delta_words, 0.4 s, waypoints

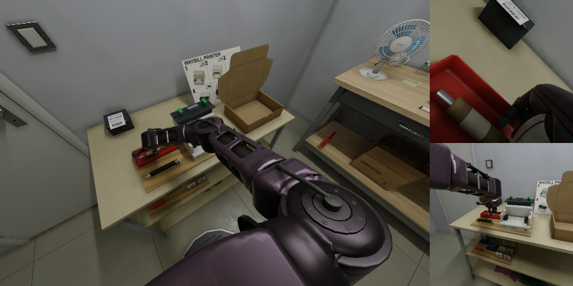R -304 599 414, 1 100 1, -55 0 84, 28, tips 12 11 104, 13 67 105, 5 37 62, -8 34 55, -18 33 50. Camera 627, 0 79 61, 100 0 0

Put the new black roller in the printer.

R right 3 up 47 near 5 open 1t500500500i500501500m500500499r500500500l500500500
